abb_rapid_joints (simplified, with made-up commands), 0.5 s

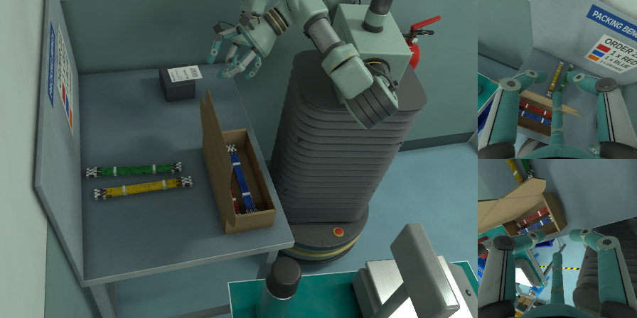R joints 149 -1 -137 102 -21 37 -7, 442 96 249, 16 40 -90, -71 -59 -39, 42, tips 0 -29 146, 25 15 146, -25 15 146. L joints 143 51 -101 109 -141 117 -13, 519 338 453, 75 29 -59, 65 -50 57, 36, tips 0 26 147, 23 -13 147, -22 -13 147. Torso joints 268. Base. Camera 581 1144 1077, -11 -64 -76, -99 6 9
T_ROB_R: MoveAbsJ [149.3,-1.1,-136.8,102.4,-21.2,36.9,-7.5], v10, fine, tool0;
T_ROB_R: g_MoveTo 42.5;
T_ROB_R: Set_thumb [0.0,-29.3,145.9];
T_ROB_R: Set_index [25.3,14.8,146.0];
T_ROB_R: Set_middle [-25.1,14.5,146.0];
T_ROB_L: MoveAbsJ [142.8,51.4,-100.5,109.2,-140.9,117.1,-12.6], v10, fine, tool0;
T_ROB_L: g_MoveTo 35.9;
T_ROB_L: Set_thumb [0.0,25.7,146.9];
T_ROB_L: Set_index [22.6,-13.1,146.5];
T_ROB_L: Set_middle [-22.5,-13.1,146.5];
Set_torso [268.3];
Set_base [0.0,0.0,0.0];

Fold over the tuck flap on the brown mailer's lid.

T_ROB_R: MoveAbsJ [124.4,-6.4,-128.1,58.5,-42.1,75.2,-48.1], v400, fine, tool0;
T_ROB_R: g_MoveTo 43.9;
T_ROB_R: Set_thumb [0.0,-30.0,146.4];
T_ROB_R: Set_index [26.3,15.0,146.6];
T_ROB_R: Set_middle [-26.0,14.6,146.6];
T_ROB_L: MoveAbsJ [133.0,69.7,-97.2,87.7,-108.6,108.7,-60.2], v300, fine, tool0;
T_ROB_L: Set_thumb [0.0,25.9,147.0];
T_ROB_L: Set_index [22.8,-13.3,146.6];
T_ROB_L: Set_middle [-22.7,-13.3,146.6];
Set_base [0.0,-0.1,0.0];
